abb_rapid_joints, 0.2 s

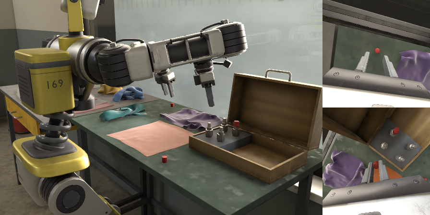R joints 103 30 -105 96 -91 84 -74, 489 -138 902, 16 -14 -98, -66 -75 0, 16. L joints 81 35 -85 57 76 -69 23, 640 290 832, 31 1 -95, 0 -100 -1, 40. Torso joints 340. Base. Camera -343 -896 1207, 59 76 -28, 78 -62 -1
T_ROB_R: MoveAbsJ [103.1,30.4,-105.0,96.3,-91.5,83.7,-73.6], vmax, fine, tool0;
T_ROB_R: g_MoveTo 15.9;
T_ROB_L: MoveAbsJ [80.6,35.2,-84.7,57.2,76.1,-69.1,23.2], vmax, fine, tool0;
T_ROB_L: g_MoveTo 39.5;
Set_torso [340.3];
Set_base [0.0,0.0,0.0];

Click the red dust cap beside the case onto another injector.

T_ROB_R: MoveAbsJ [103.1,33.3,-104.9,98.4,-92.4,82.3,-82.1], vmax, fine, tool0;
T_ROB_R: g_MoveTo 0.0;
Set_base [-0.1,0.0,0.0];
